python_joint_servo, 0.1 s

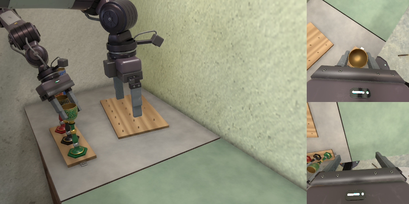R joints 147 27 -144 87 -75 49 132, 526 -263 1112, 0 0 -100, 0 -100 0, 110. L joints 118 42 -108 130 -51 0 -56, 418 15 996, 28 -43 -86, -83 -56 0, 52. Torso joints 688. Base. Camera 320 -886 1406, 37 83 -42, 90 -43 -6
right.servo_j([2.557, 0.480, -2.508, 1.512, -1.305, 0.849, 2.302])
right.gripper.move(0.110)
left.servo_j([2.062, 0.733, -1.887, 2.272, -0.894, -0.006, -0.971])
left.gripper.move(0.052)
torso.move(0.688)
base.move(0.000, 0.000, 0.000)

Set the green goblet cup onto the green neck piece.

right.servo_j([2.556, 0.480, -2.509, 1.512, -1.304, 0.848, 2.302])
left.servo_j([2.052, 0.771, -1.927, 2.182, -0.812, 0.212, -1.402])
left.gripper.move(0.048)
